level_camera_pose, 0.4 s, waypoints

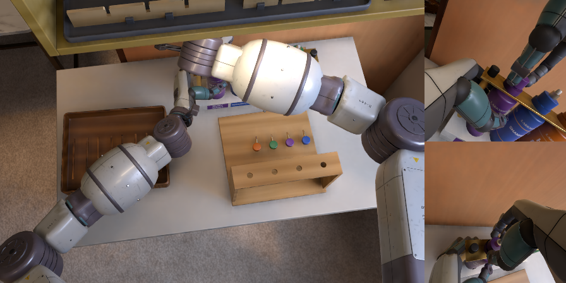R 2 970 579, 0 100 0, 42 0 91, 28, tips 21 33 152, 30 82 154, 5 81 155. L 2 1062 582, 75 40 53, 57 0 -82, 46, tips 22 -22 153, 30 -87 154, 6 -89 154. Base. Camera 1195, 0 94 34, 100 0 0
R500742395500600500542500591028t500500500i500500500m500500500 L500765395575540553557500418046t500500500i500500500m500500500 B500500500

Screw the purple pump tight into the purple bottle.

R501742394500600500473500596046t500492501i500510500m501511500 L501765396575541553557500418031t505461490i499523493m500512497
